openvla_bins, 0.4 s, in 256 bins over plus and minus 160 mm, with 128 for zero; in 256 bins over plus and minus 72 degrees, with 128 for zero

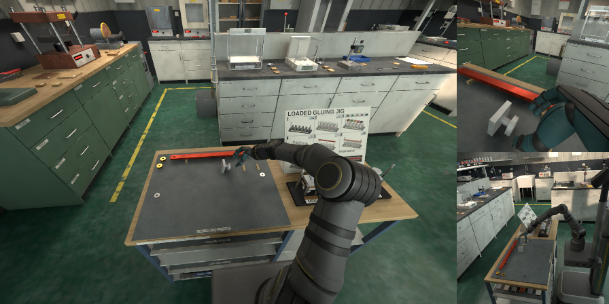R 37 41 794, -60 66 46, -14 -65 74, 45, tips 12 10 105, 18 68 105, 3 68 106. Base. Camera 632, 0 -75 -67

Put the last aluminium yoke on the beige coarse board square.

125 133 141 126 116 142 144 128 128 128 128 128 128 128 128 128 128 128 128
